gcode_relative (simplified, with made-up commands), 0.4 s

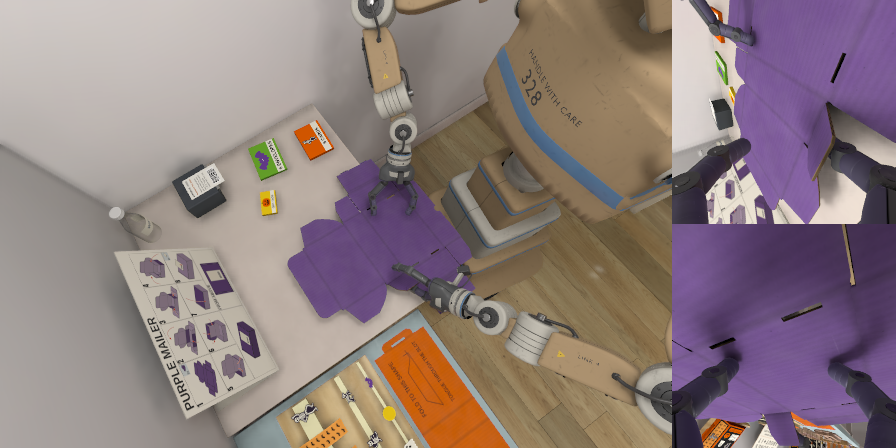R 379 -58 22, 33 52 -79, -93 33 -17, 81, tips 0 -49 146, 0 48 146. L 444 131 81, 45 -69 -56, -23 52 -82, 62, tips 0 41 146, 0 -38 146. Base. Camera 603 254 971, -7 -34 -94, -92 39 -7

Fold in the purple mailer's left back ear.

T1 G91 G1 X0.4 Y-0.1 Z0.0 A0.0 B0.0 C0.2 S81.9
T1 M100 (index) 0.0 1.6 0.6
T2 G91 G1 X6.1 Y-43.4 Z11.3 A0.0 B0.0 C0.0 S58.8
T2 M100 (thumb) 0.0 -1.7 -1.4
